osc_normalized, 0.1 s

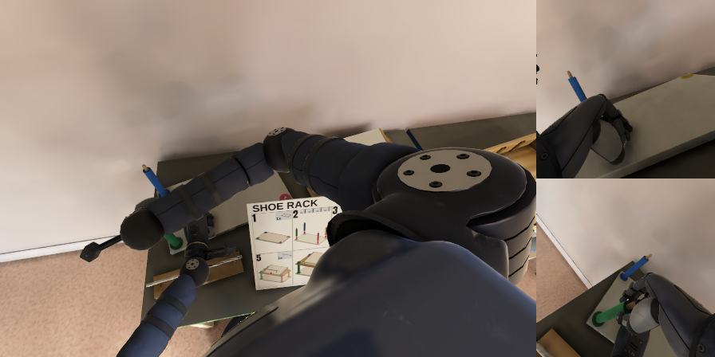R 481 23 165, 2 1 -100, 99 -17 2, 15, tips 15 31 124, 21 61 125, 4 61 125, -13 56 122, -27 57 110. L 480 -110 30, 37 -45 -81, -85 20 -49, 0, tips 21 -44 80, 17 -48 124, 6 -43 74, -10 -40 66, -22 -38 60. Base. Head -40 56. Camera 102 -44 767, 42 -36 -83, -64 -77 0

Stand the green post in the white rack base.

[0.002, 0.000, -0.001, -0.002, 0.001, -0.115, 0.99, 0.000, 0.000, 0.000, 0.000, 0.000, 0.000, 0.000, 0.000, 0.000, 0.000, 0.000, 0.000, 0.000, 0.000, 0.000, 0.000, 0.000, 0.000, 0.000, 0.000, 0.000, 1.00, 0.000, 0.000, 0.000, 0.000, 0.000, 0.000, 0.000, 0.000, 0.000, 0.000, 0.000, 0.000, 0.000, 0.000, 0.000, 0.000, 0.000, 0.000, 0.000, 0.000]
